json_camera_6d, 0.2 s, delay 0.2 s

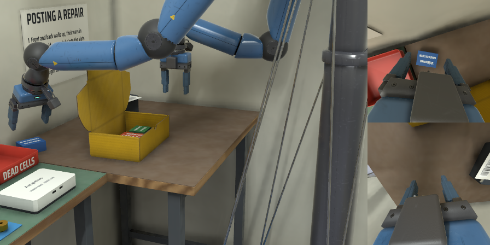R -26 -111 1621, 0 96 29, -95 -9 31, 62. L -442 -5 1384, -30 74 60, 75 -20 63, 87. Base. Camera 492, 0 -96 -29
{"right": {"position": [-0.026, -0.111, 1.621], "rotation": [-0.323, 0.278, -0.905, -0.946, -0.092, 0.309], "gripper": 0.062}, "left": {"position": [-0.442, -0.005, 1.384], "rotation": [-0.581, -0.644, 0.498, 0.755, -0.198, 0.625], "gripper": 0.087}, "base": [0.000, 0.000, 0.000]}

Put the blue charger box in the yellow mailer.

{"right": {"position": [-0.027, -0.110, 1.621], "rotation": [-0.323, 0.277, -0.905, -0.946, -0.091, 0.310], "gripper": 0.062}, "left": {"position": [-0.442, 0.045, 1.400], "rotation": [-0.575, -0.645, 0.503, 0.761, -0.196, 0.619], "gripper": 0.083}, "base": [0.000, 0.000, 0.000]}
